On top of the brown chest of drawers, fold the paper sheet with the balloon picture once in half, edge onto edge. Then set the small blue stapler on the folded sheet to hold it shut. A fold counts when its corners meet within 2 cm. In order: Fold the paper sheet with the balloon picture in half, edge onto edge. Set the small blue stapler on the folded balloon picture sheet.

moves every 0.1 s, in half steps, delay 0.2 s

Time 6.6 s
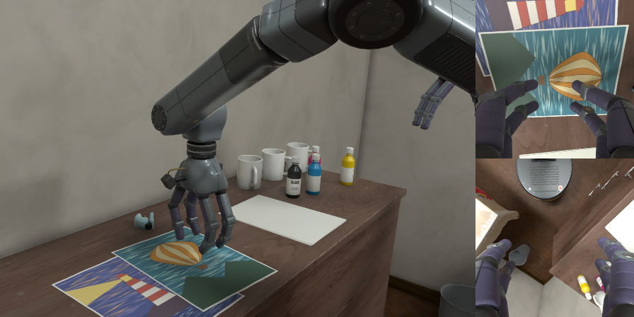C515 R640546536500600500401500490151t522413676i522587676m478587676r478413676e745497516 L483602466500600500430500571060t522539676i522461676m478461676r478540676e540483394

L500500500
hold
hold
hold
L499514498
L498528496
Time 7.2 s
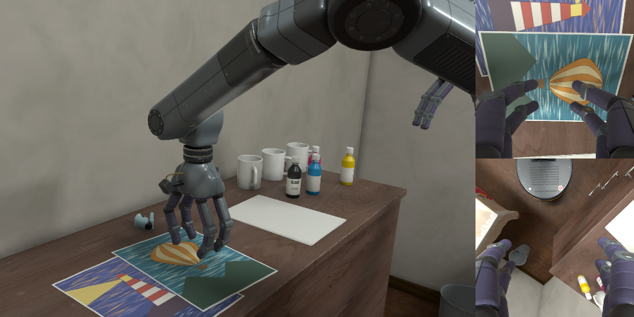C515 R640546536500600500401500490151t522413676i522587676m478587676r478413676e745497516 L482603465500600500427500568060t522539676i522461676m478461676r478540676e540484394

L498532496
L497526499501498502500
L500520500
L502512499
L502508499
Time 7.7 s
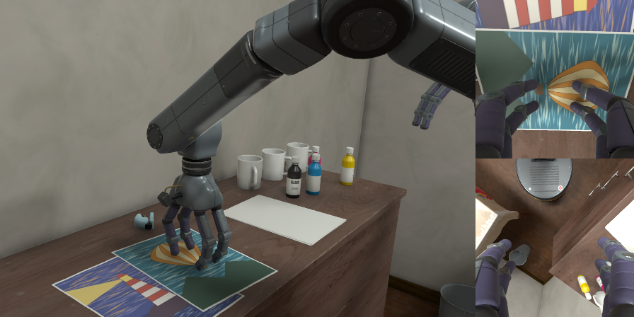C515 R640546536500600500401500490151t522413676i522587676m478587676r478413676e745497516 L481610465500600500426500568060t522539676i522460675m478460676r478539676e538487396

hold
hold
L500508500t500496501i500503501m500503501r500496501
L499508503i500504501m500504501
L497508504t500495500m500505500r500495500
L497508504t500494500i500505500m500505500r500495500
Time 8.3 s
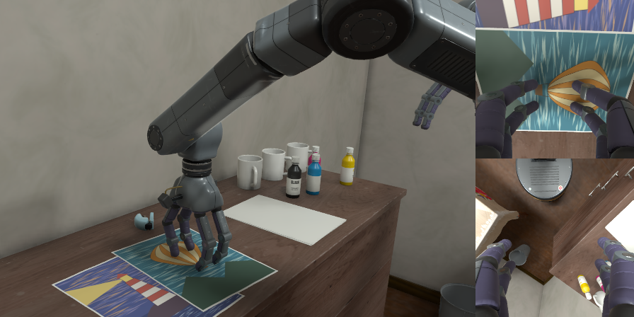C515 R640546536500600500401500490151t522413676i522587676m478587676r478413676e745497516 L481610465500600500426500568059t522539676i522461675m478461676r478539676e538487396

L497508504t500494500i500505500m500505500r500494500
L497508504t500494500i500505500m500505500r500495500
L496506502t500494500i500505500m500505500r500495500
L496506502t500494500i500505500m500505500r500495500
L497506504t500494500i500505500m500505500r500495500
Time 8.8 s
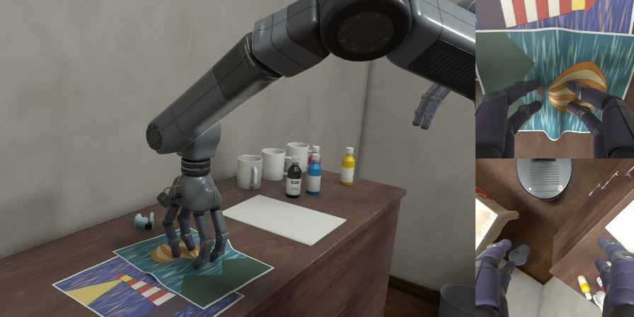C515 R640546536500600500401500490151t522413676i522587676m478587676r478413676e745497516 L480610466500600500426500568044t522529676i522466676m478467676r478532676e537487396

L497506504t500494500i500505500m500505500r500495500
Lt500494499i500505500m500505500r500495500
L499504503t500494499i500505500m500505500r500495500
L499502503t500494500i500505500m500505500r500495500
L497500504i500505500m500505500r500495500
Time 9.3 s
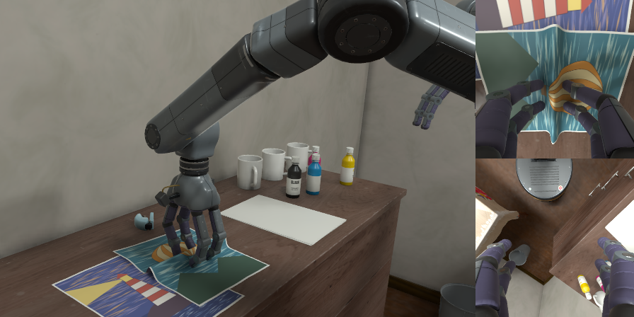C515 R640546536500600500401500490151t522413676i522587676m478587676r478413676e745497516 L479610467500600500426499568030t522521676i522471676m478474676r478526676e537488397

L496496502t500495500i500505500m500505500r500495500
L496492502t500495500i500505500m500505500r500495500
L497490504t500495500i500505500m500505500r500495500
L497490504t500495500i500505500m500505500r500495500
L497488504t500494500i500505500m500505500r500495500
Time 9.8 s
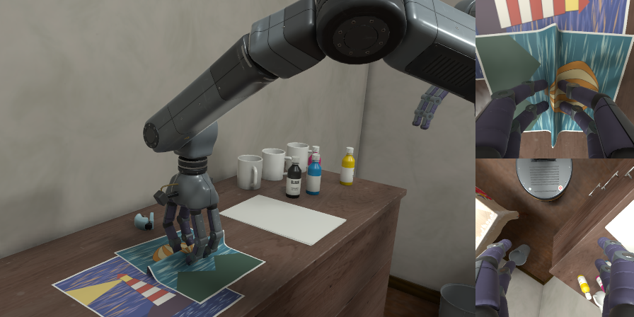C515 R640546536500600500401500490151t522413676i522587676m478587676r478413676e745497516 L478609467500600500426500568015t522513676i522478676m478481676r478518676e537488397

L496488502t500494500i500505500m500505500r500495500
L496488502t500494500i500505500m500505500r500495500
L499486503i500505500m500505500r500495500
L499484503i500506500m500505500r500495500
L497482504i500507499m500505500r500495500
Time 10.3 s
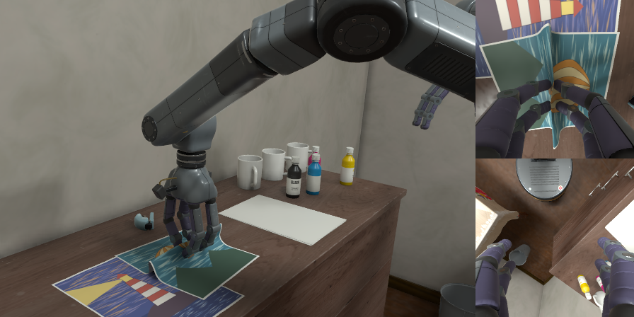C515 R640546536500600500401500490151t522413676i522587676m478587676r478413676e745497516 L478606468500600500426500568000t522504676i522485676m478488676r478511676e537488397

L497476504t500497499i500508499m500506500r500494500
L497472504i500503499m500508499r500493499
L496464502t500492496i500510495m500510495r500490495e504496491
L495454503t500482490i500526487m500525486r500474486
L491442509t500473484i500539478m500538476r500461476
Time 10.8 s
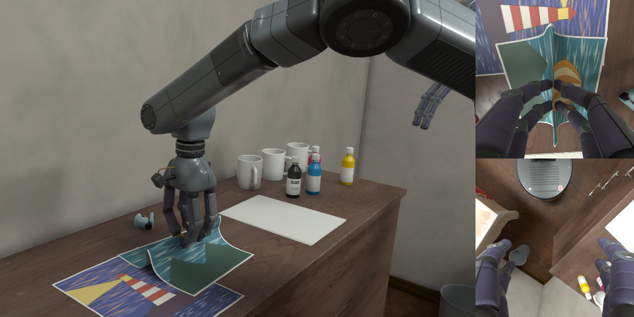C515 R640546536500600500401500490151t522413676i522587676m478587676r478413676e745497516 L477601469500600500426500568000t522505678i522487678m478490678r478509678e538486397

L487436513t500470481i500544473m500543472r500457471
L483438515
L479444517
L482456518
L485468514
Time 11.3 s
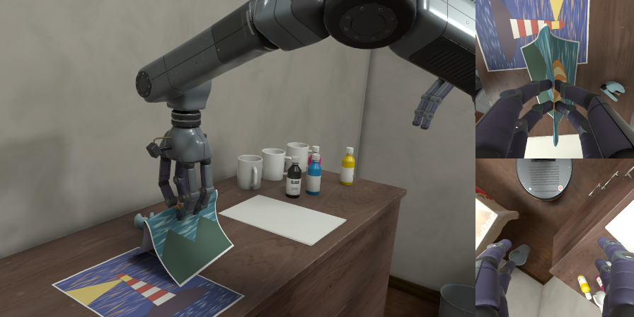C515 R640546536500600500401500490151t522413676i522587676m478587676r478413676e745497516 L474585472500600501426499568000t522504677i522486677m478490677r478508677e539483396

L489480510
L495488507
hold
L500498500
hold
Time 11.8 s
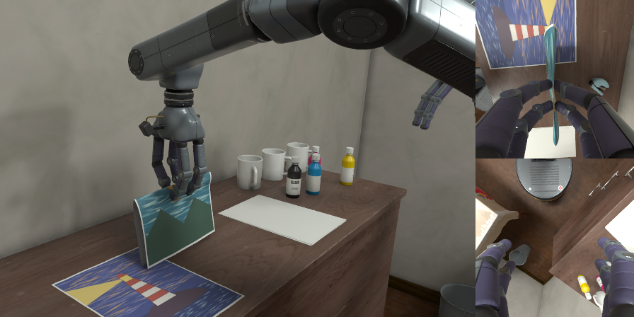C515 R640546536500600500401500490151t522413676i522587676m478587676r478413676e745497516 L470577475500600500426500568000t522504677i522486677m478490677r478508677e539484398

hold
hold
hold
hold
hold
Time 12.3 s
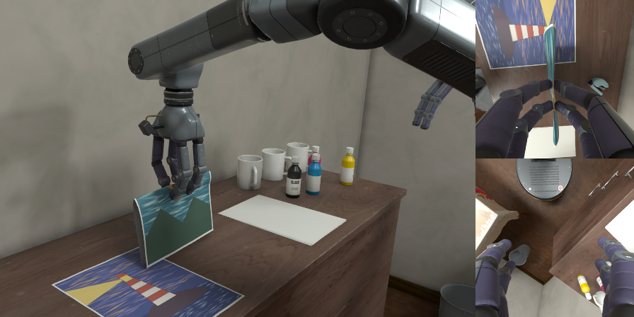C515 R640546536500600500401500490151t522413676i522587676m478587676r478413676e745497516 L470577475500600500426500568000t522504677i522486677m478490677r478508677e539484398

L508500494509500509500
L515502486517500521500
L525504474522500527500
L535508467525500528500
L543516461527500527500
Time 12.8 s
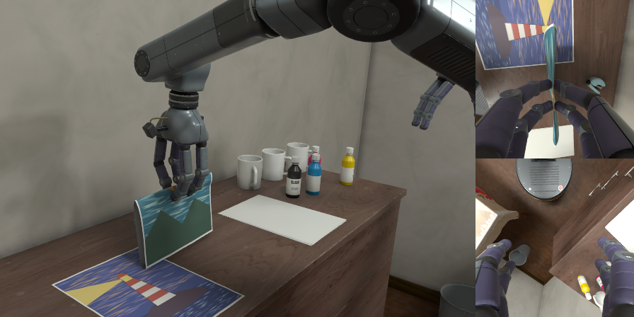C515 R639546536500600500401500490151t522413676i522587676m478587676r478413676e745497516 L471578474493600506427490567000t522504677i522486677m478490677r478508677e542480392

L547526456527500527500i500543474
L551536454527500527500r500457472
L553542454524500526500
L550548457518502518500
L546556462513502512500
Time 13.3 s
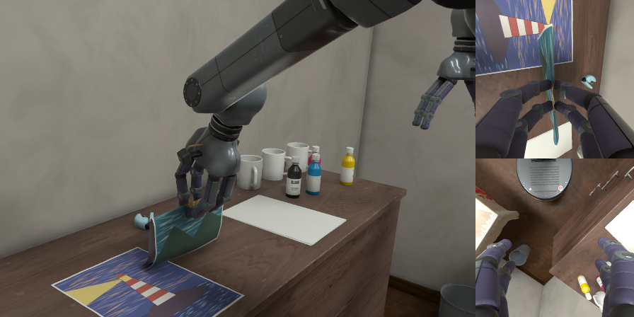C515 R640546536500600500401500490151t522413676i522587676m478587676r478413676e745497516 L482583464467590530434456561000t522504677i522487677m478491677r478508677e559471371

L539562465
L532562471
L524556477
L519548484
L512534492
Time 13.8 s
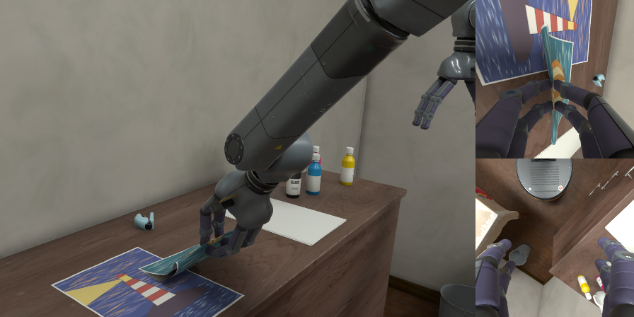C515 R640546536500600500401500490151t522413676i522587676m478587676r478413676e745497516 L493598454458582539440443556000t522504677i522487677m478491677r478508677e564467370

L506524495e479476562
L503512496e487482542
Le496494515
hold
hold
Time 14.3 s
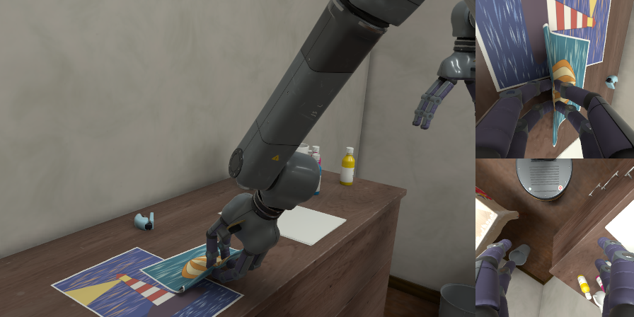C515 R640546536500600500401500490151t522413676i522587676m478587676r478413676e745497516 L496607451459582539440443556000t522504677i522487677m478491677r478508677e559462383

L496496497495498498500t500471482i500543475m500542473r500458472
L501494497492498493500t500485490i500528485m500527484r500473483e513526449
L506494499492500488500t500514498i500498496m500495496r500506496
L509494496491502487500t500532500i500475500m500472499r500529499
L507492492488502484500t500531501i500468501m500466501r500534500
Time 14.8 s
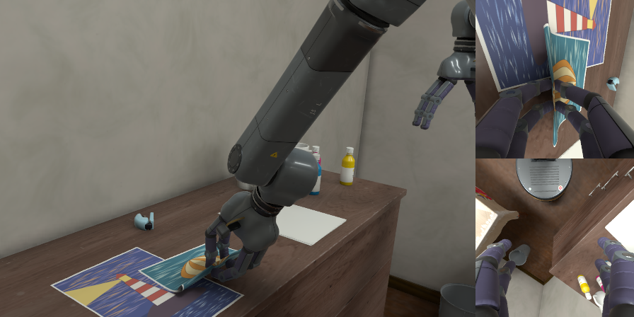C515 R640546536500600500401500490151t522413676i522587676m478587676r478413676e745497516 L496607451460584535438446557000t522505677i522487676m478491677r478509677e560464379

L508488494480500479500t500523500i500475501m500473501r500527501
L510482493475500472500t500509499i500490500m500489500r500510500
L512476492472500471500t500503500i500498500m500498500
L501460502481494476500
L484440517492480484500
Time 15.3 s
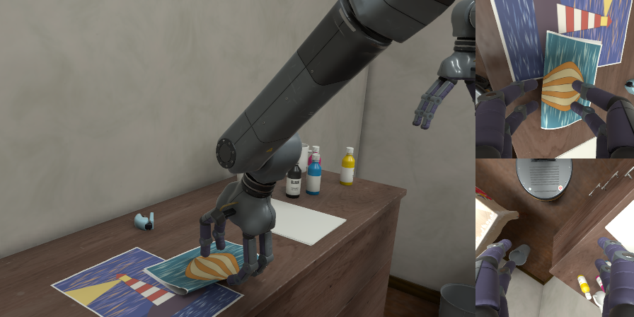C515 R640546536500600500401500490151t522413676i522587676m478587676r478413676e745497516 L499604449477595522430468564062t522540676i522459676m478459676r478541676e561470371

L461436539500470491500
L442454563503466492500
L427478579503464492500
L420494582503464492500
L420500582503464492500
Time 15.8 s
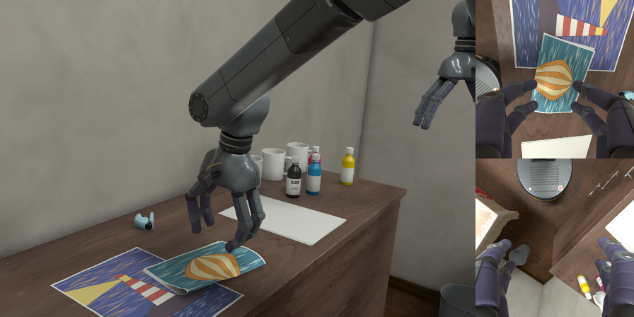C515 R640546536500600500401500490151t522413676i522587676m478587676r478413676e745497516 L492591456489599512415484551063t522541676i522459676m478459676r478541676e556468379

L422498581504464494500
L424498580502464495500
L424498580502466495500
L430502575503468496500
L439506562504472498500
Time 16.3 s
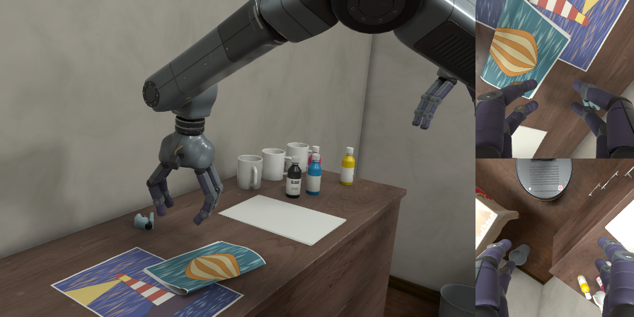C515 R640546536500600500401500490151t522413676i522587676m478587676r478413676e745497516 L471590478494599510402492519062t522541676i522459676m478459676r478541676e540480399

L450506552504478498500e472572543
L458504546502482499500e477582534
L470506530502486499500e485568523
L479508521500490500500e492558515
L485506519501494502500e494558510
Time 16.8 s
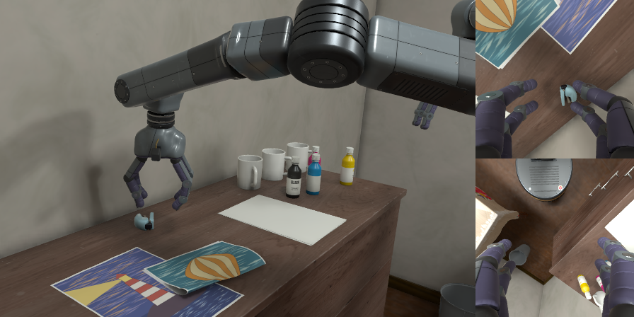C515 R640546536500600500401500490151t522413676i522587676m478587676r478413676e745497516 L456591495496599511400497494062t522541676i522459676m478459676r478541676e531501414

L484506517501494502500
L483504515502494499500
L483508511500490500500
L484510512500490500500
L485510519500492500500
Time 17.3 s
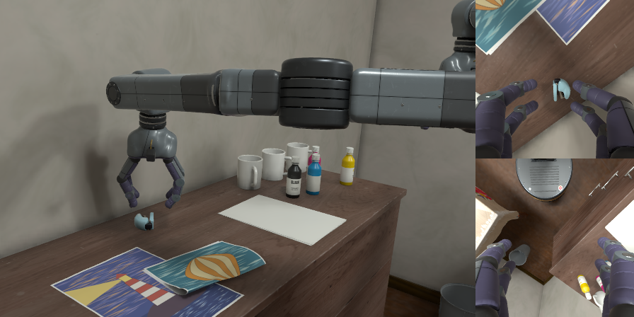C515 R640546536500600500401500490151t522413676i522587676m478587676r478413676e745497516 L451593500497599512401498487062t522541676i522459676m478459676r478541676e529521418

L486516521499490498500
L486518521499490498500
L491512513
hold
hold
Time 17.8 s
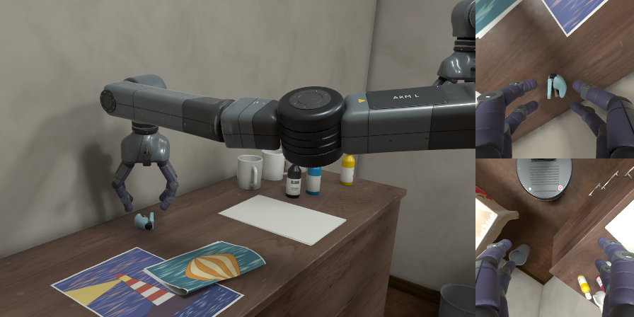C515 R640546536500600500401500490151t522413676i522587676m478587676r478413676e745497516 L447597504498599512403501477062t522541676i522459676m478459676r478541676e531533430

L500496500
hold
L499502503
L497514504
L497526504
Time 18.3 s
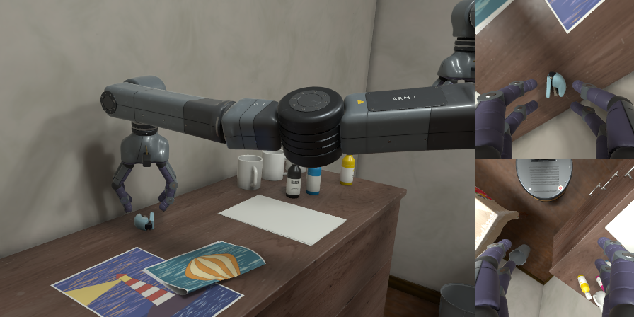C515 R640546536500600500401500490151t522413676i522587676m478587676r478413676e745497516 L446598505498599511403500477062t522541676i522459676m478459676r478541676e531533432

L499536503
L500540504
L499536503
L501526502
L500516500
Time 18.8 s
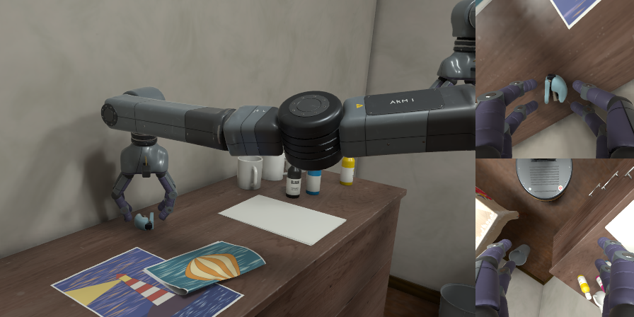C515 R640546536500600500401500490151t522413676i522587676m478587676r478413676e745497516 L446605506498599511403500477062t522541676i522459676m478459676r478541676e532535434

L500508500
hold
L500500500
hold
hold
Lt500495500i500505500m500505500r500495500
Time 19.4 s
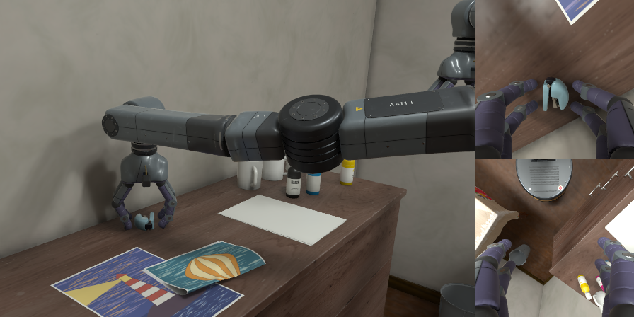C515 R640546536500600500401500490151t522413676i522587676m478587676r478413676e745497516 L446609506498599511403500477062t522541676i522459676m478459676r478541676e533537436

Lt500488500i500512500m500512500r500488500
Lt500488500i500512500m500512500r500488500
Lt500494500i500511500m500511500r500490500
Lt500495500i500505500m500505500
Lt500498499i500501499m500502499r500498499
Lt500496499i500505499m500507498r500493498
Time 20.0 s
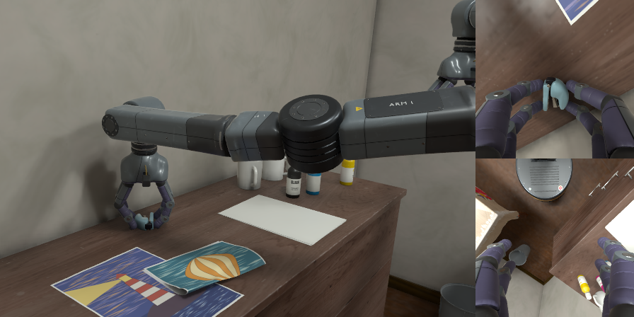C515 R640546536500600500401500490151t522413676i522587676m478587676r478413676e745497516 L446609506497599511403500477038t522529676i522472676m478471676r478530676e533537436

Lt500495498i500507498m500509497r500490497
hold
L502492499
L502480499
L503466496
L505458493e497494477
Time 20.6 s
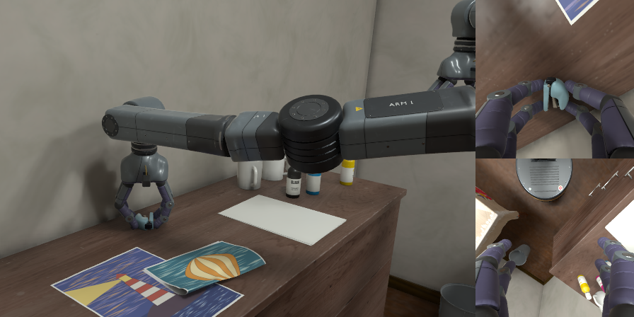C515 R640546536500600500401500490151t522413676i522587676m478587676r478413676e745497516 L446609506498599511403500477033t522526675i522473675m478472676r478529676e533537435

L509460487
L512468483
L509482491
hold
L503500501
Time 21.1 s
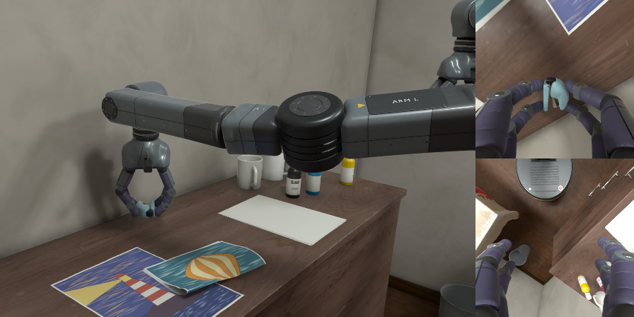C515 R640546536500600500401500490151t522413676i522587676m478587676r478413676e745497516 L447600503497599511403500477033t522526675i522473675m478472676r478529676e531534428

hold
hold
hold
hold
hold
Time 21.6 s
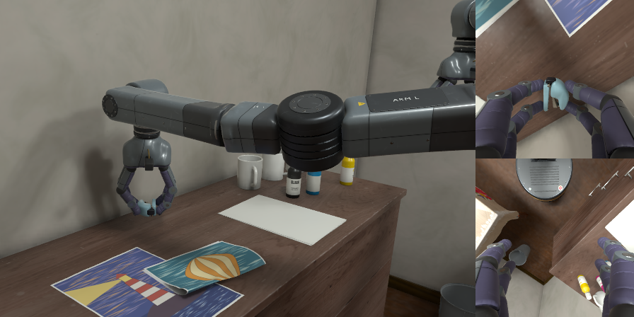C515 R640546536500600500401500490151t522413676i522587676m478587676r478413676e745497516 L448599503497599511403500477033t522526675i522473675m478472676r478529676e531534427

hold
L504498491
L508496485
L510496484
L510498484e496464466
L513498487e494452470
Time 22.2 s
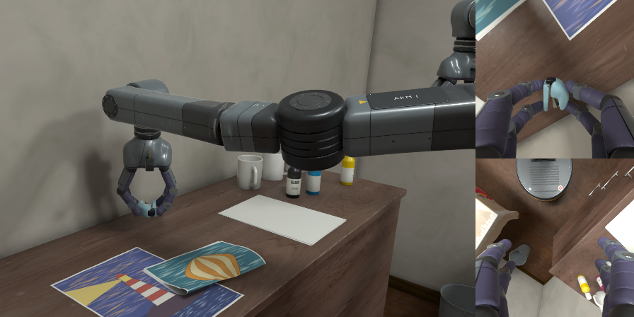C515 R640546536500600500401500490151t522413676i522587676m478587676r478413676e745497516 L449599501497599511403500477033t522525675i522473675m478472676r478529676e530531423

L516494496e497442477
Re500500500 L519496502502502499500e497430486
Re500502500 L513498489e499418489
L516500479500500500500
L518496469500498500500
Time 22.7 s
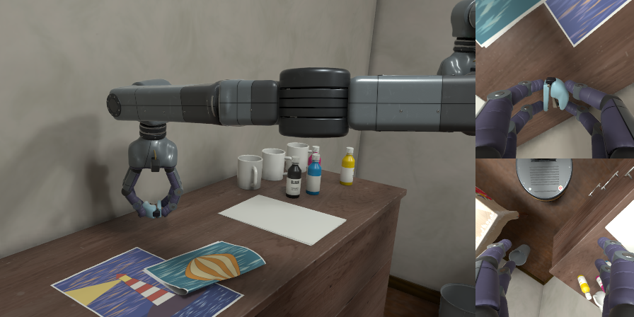C515 R640546536500600500401500490151t522413676i522587676m478587676r478413676e745497516 L452598500497599512403500477033t522525675i522473675m478472676r478529676e529520418

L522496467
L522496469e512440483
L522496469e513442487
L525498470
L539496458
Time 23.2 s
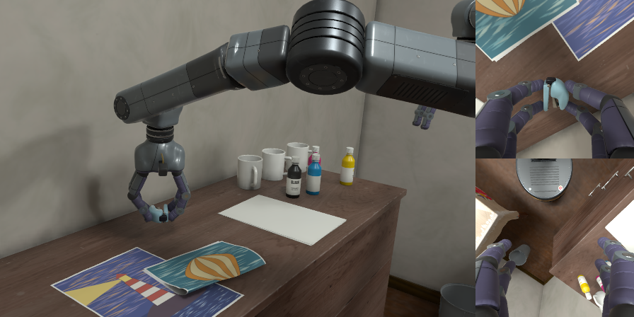C515 R640546536500600500401500490151t522413676i522587676m478587676r478413676e745498516 L457598493497599512403500477033t522525675i522473675m478472676r478529676e531499414

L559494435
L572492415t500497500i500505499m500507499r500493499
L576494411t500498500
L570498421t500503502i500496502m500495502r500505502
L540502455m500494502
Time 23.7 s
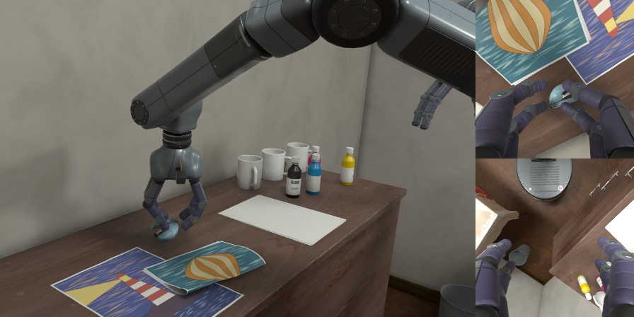C515 R640546536500600500401500490151t522413676i522587676m478587676r478413676e745498516 L470597478496599512403499477024t522522674i522479674m478479674r478520674e539481403

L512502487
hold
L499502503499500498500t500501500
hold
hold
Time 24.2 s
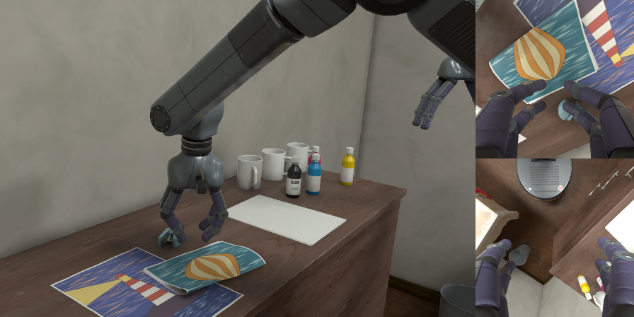C515 R640546536500600500401500490151t522413676i522587676m478587676r478413676e745498516 L479597467497599512403500477030t522525676i522475676m478475676r478525676e545473396

L491500513497508499500t500506500i500493500m500494500r500507500
L478500531494518501500t500515500i500485500m500485500r500515500
L465502546491526500500i500486500m500486500r500514500
L458502554488532499500
L460502554488532499500
